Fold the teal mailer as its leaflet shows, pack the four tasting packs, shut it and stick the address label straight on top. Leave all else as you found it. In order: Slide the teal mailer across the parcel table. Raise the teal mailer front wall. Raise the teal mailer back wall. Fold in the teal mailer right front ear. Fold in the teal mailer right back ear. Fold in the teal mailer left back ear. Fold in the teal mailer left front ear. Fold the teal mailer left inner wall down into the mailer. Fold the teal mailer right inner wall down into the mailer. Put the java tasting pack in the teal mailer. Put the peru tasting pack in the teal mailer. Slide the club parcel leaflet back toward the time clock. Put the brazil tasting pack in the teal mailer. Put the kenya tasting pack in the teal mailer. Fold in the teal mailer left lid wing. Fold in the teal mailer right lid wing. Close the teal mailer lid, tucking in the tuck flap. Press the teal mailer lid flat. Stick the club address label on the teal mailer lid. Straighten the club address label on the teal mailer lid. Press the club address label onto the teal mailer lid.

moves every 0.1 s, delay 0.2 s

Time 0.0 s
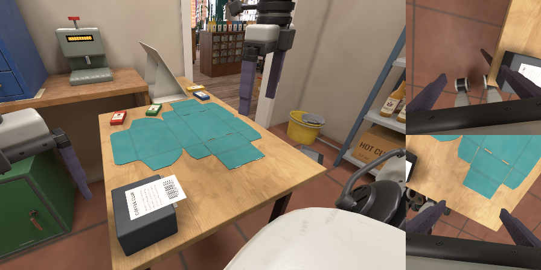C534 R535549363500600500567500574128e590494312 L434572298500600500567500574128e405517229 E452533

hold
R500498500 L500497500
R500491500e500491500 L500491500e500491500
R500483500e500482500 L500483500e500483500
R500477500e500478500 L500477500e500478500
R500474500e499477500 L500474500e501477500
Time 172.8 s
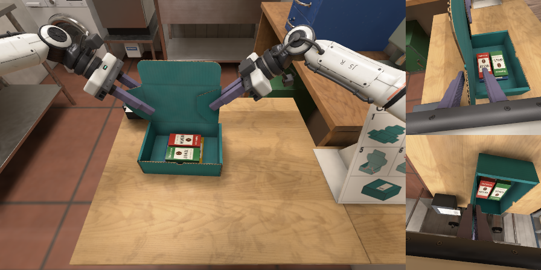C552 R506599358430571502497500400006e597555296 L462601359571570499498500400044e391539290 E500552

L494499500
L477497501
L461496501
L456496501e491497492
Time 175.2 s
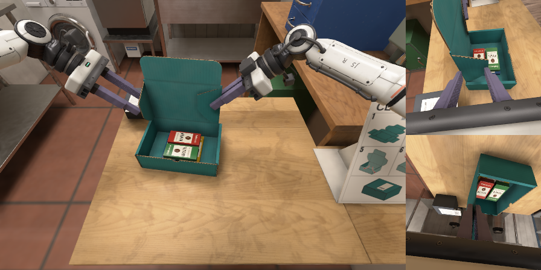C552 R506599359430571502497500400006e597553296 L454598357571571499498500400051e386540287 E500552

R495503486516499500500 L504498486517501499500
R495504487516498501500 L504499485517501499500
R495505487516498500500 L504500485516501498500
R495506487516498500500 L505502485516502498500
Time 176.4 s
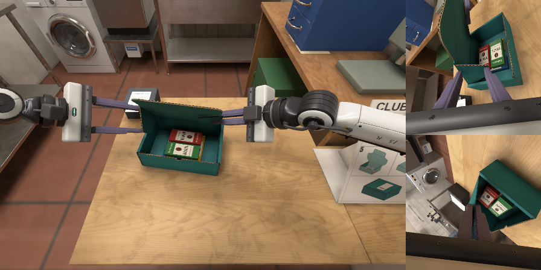C552 R507602347431557545496559419006e617558278 L455599344571557541500559419051e366543255 E500552

R495509492511498500500 L471478490499502500460
R498510492514500499500 L473474486495501500460
R499509492513500499500 L488473483490501500460
R499509492512499500500 L503472479485500501463
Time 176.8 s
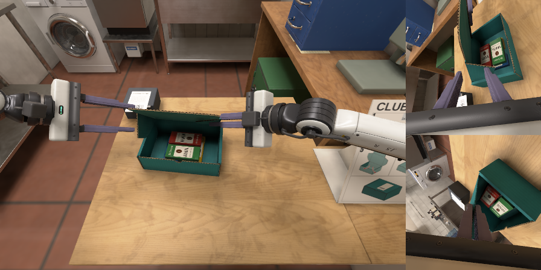C552 R506604346430553548498566425006e618561276 L449595341572557540499559419051e364542250 E500552

R500508493512499500500 L514471476482500501500
R500506495507500499500 L522473476482501500500e503491515
R500503498502500500500e499503497 L526478478483501500500e505490519
Re500503498 L535488484489500500500
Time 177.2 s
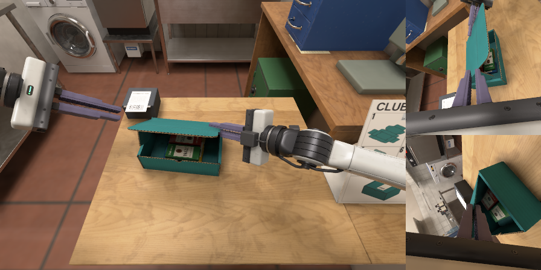C552 R506607343431543558498580439006e618571268 L449582332571564528499541409000e364539248 E500552

L543497489
R500501500500500500500 L548502492
L550505494
L550508497
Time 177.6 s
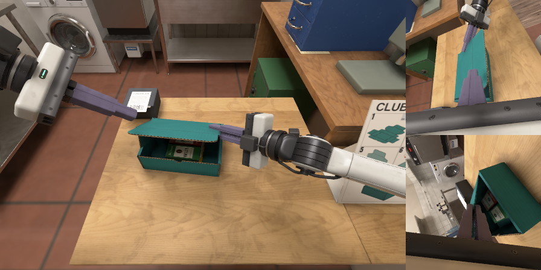C552 R506607342431541559498581441006e618573267 L464576325571568517498525403000e367536257 E500552

L550511499e521495536
L549513501
L545515501
L527518493
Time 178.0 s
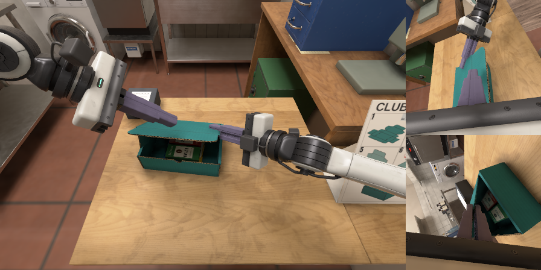C552 R506607342431541559498581441006e618573267 L486580323571568516498525403000e374535272 E500552

L508519485
L499521484
L499525486
L499529491
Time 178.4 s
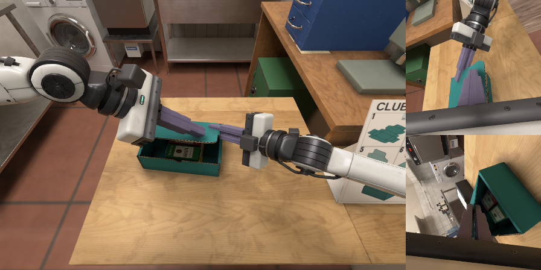C552 R506607342431541559498581441006e618573266 L499587320571568517498526403000e381536281 E500552

R500496502 L499531497499501501500
L498530505e504509504
L498529512e506509506
L498527518e508509508
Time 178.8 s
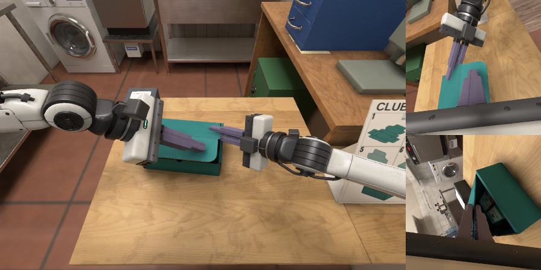C552 R506609342431542559500581441006e618573266 L499597317572567518499527404000e380541280 E500552

R498496499500500502500 L498524520
R498498497504500502500 L497522511
R498502493508499502500e497521480 L498518501
R498505492511498501500e492534469 L498514496
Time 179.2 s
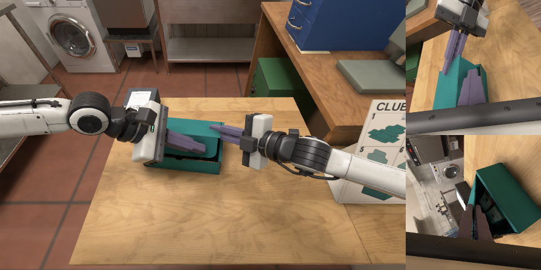C552 R506608343432542560499581442006e618574266 L499606323572567516498526403000e383544283 E500552

R499507493511498501500e487537464 L498512495
R499508495509499501500e486532467 L499509495
R500508495507500500500e487523473 L499506496
R500508495506500500500e490517478 L499504497
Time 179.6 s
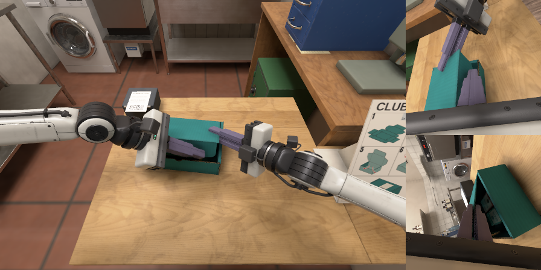C552 R505610341431532565499589455006e614587255 L499613322572568516498526403000e383547283 E500552

R500508496506500499500e492512483 L499502498
Re496507490
R500505497
R500505498500499500500
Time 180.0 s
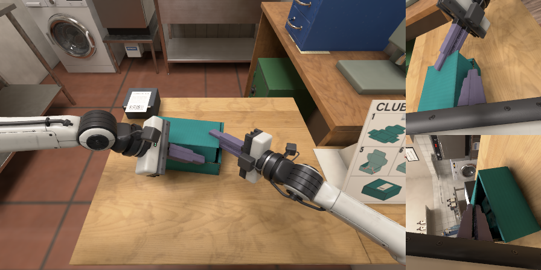C552 R506611340432525569499594465006e609595246 L499615319571568516498525403000e383548282 E500552

hold
hold
L490493499494502501500
L482486496488505502500
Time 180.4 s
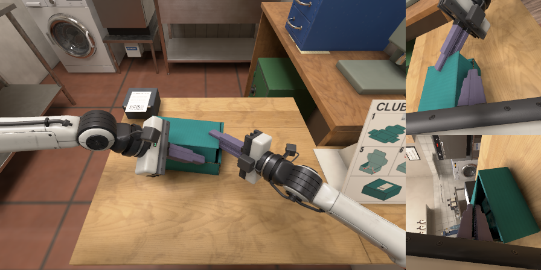C552 R506612340431524569499594466006e609595245 L499615319571568516498525403000e383548282 E500552

L480482494485506501500
L481481494485507500500
L483478500489505500500
L485477507494503500500e499489500
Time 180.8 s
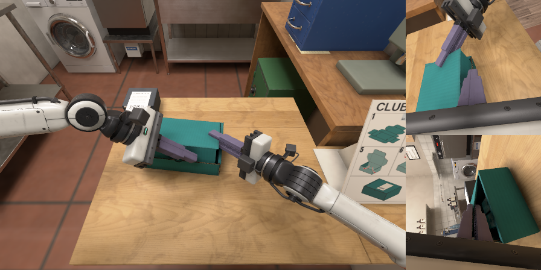C552 R505612340431524568499594466006e609595245 L492610318571571502492511401000e381545281 E500552

L487478513e500489501
L489482519
L491492525
L493502528
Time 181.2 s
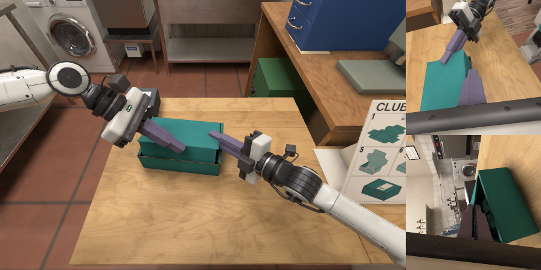C552 R505612340431524568499594466006e609595245 L485600321571570491487500401000e380541280 E500552

L495513522
R500501499500500500512 L497519514
L499514507
hold
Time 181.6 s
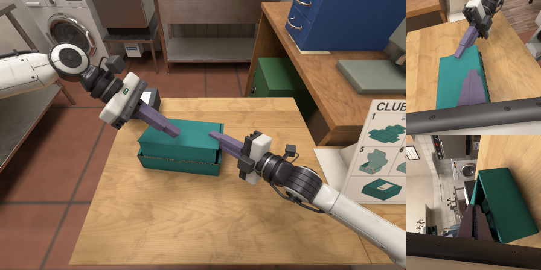C552 R506612340431524568499594465006e609595245 L482600331571570490486500401000e383543283 E500552

hold
R501500500 L500501500500500501500
R507500499e504497495
R513500498e507495491
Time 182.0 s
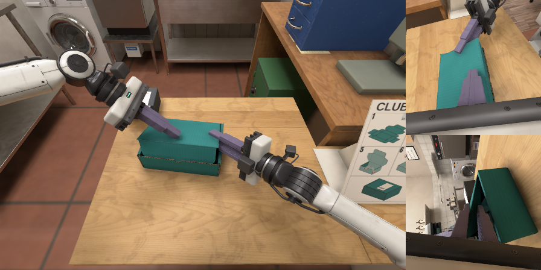C552 R506613340431525568499594465018e609595245 L482603333571570491487500401000e384545284 E500552

R516499498e510493491
R516499498e510493492
R516499498e510493492
R517499498e511491492
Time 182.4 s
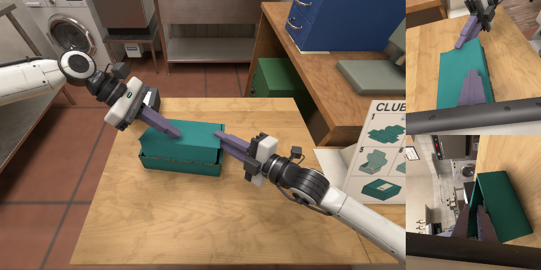C552 R510613339431525568499594465018e612593242 L482604333570571490487500401000e385545285 E500552

R524495497e518482491
R530490496e524473492
R520492497e517480496
R506497499e505493499
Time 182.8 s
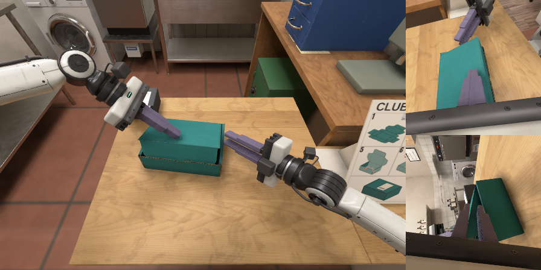C552 R519612338431524568499594465018e618588238 L482604333570571490487500401000e385545284 E500552

hold
hold
hold
hold
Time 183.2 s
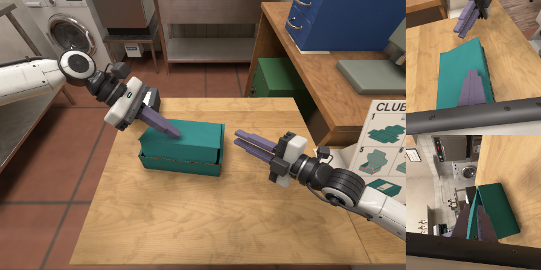C552 R524610337431524568499594466018e622583237 L482604333570571490487500401000e385545285 E500552

R504496501493500501504 L500506498
R507491501485500502500 L500512496
R508490500483500502500 L500516495
R508490499483500503500 L501515496
R508489499483500503500 L501515496
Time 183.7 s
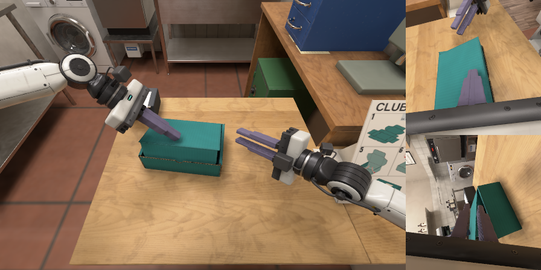C552 R526608337431531565497590456022e625578241 L482606332570571490487500401000e384546284 E500552

R508489499483500502500 L501514495e500501500
R508489499483499502500 L501512496e500500500
R507488499483499502500 L500509498e500504499
R507488498483500503500 L500508498e500505499
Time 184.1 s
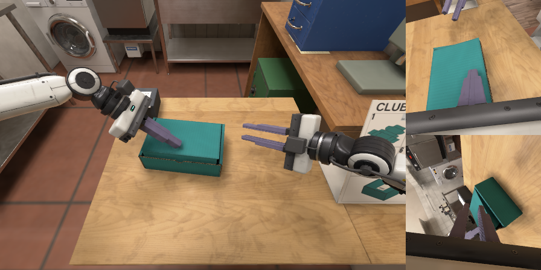C552 R529603337430544556494575434022e630566247 L482612330570571490487500401000e384548284 E500552

R507489498484500503500 L500508498e500504499
R504493499490500501500 L500508498e500504499
L500508498e500504499
L500506499e500501500
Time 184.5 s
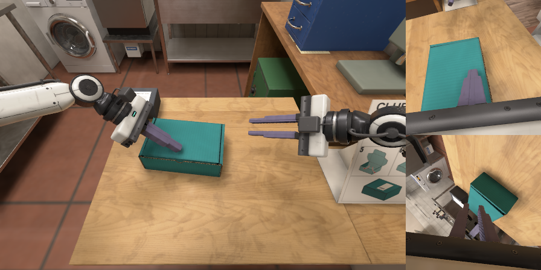C552 R533598336428554543492555417022e631561250 L482616329570571491487500401000e384549283 E500552

hold
hold
hold
L501491498
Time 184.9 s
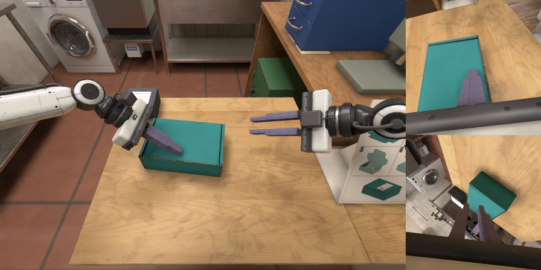C552 R533597336428555542492553416022e631561251 L482618329570570491487500401000e384550283 E500552

L498481498500499500500
L480473504
L460472508
L449477511e484490482
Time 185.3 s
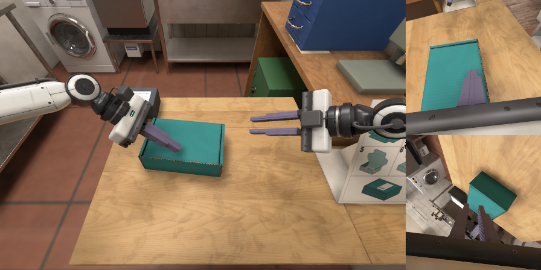C552 R533597336428555542492553416022e630561251 L481612328570571491487500401000e383548282 E500552

L445485512e487492484
L444488513e490494487
L447492513501500501534e492495489
L460500516511499504500
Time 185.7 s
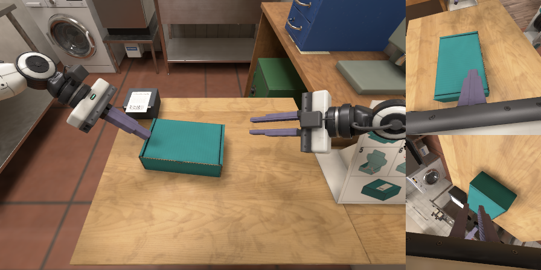C552 R533598336428555542492553416022e630561251 L458604334570570492488500401000e376545275 E500552

L475509518521498507500
L482513519526497507500
L482513520527497507500
L481512520527497506500
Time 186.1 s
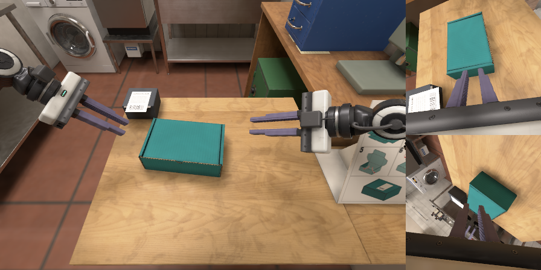C552 R533597336428555542492553416022e630561251 L442605341566575509489521403033e371543267 E500552

L482511520527497505500
L482510520527497504500
L483508519526497503500
L487508518525497503500
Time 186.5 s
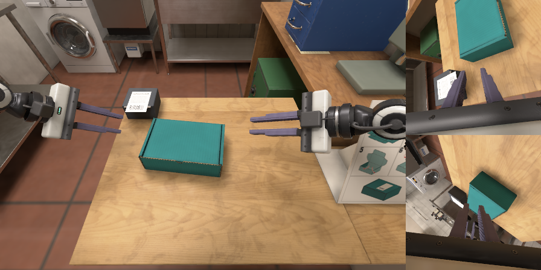C552 R533597336428555542492553416022e631561251 L434610350558570542490557419034e366544256 E500552

L491507517524497502500
L495506514520498501500
L498506511515498501500
L502506509512498501500
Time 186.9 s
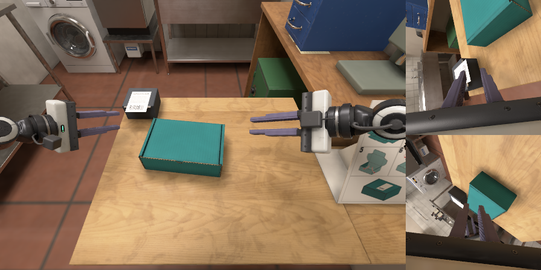C552 R533598336428555542492553416022e630561251 L429613357554552566490582444034e365548250 E500552

L503505507512499500500
L503505507512499500500
L503506508512499500500
L505504510514498500500
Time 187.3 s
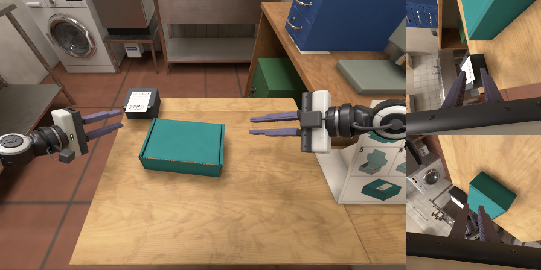C552 R533598336428555542492553416022e630561251 L430616361552538576490591460034e366559246 E500552

L505504509515498499500
L503505508514498499500
L498506505509498500500
hold
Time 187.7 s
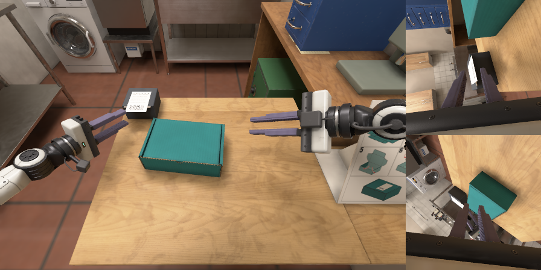C552 R533597336428555542492553416022e631561251 L432618365551522583492598480034e376582239 E500552

hold
hold
hold
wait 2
L501499500
